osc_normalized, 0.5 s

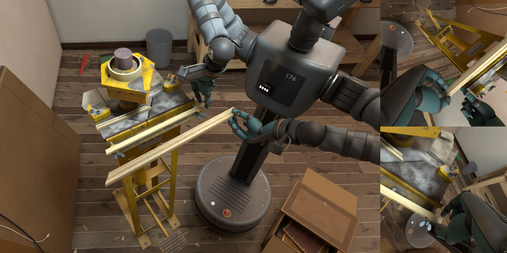R 255 -165 1038, 4 32 -95, -40 -86 -31, 13, tips 15 27 124, 15 66 126, 6 44 74, -10 40 66, -21 39 59. L 259 -56 1059, -25 -97 2, -16 6 99, 8, tips 16 -36 124, 23 -60 125, 7 -57 125, -10 -43 56, -22 -42 51. Camera 776 98 1650, -54 -31 -79, -58 81 8

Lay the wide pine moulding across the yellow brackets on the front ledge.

[-0.009, 0.003, -0.062, 0.002, 0.009, -0.002, 0.73, 0.000, 0.000, 0.000, 0.000, 0.000, 0.000, 0.000, 0.000, 0.000, 0.000, 0.000, 0.000, 0.000, 0.000, 0.000, 0.001, 0.002, 0.003, 0.000, 0.000, 0.000, 1.00, -0.008, 0.017, 0.012, 0.005, -0.011, 0.003, -0.002, -0.012, 0.003, 0.000, 0.000, 0.000, 0.000, 0.000, 0.000]
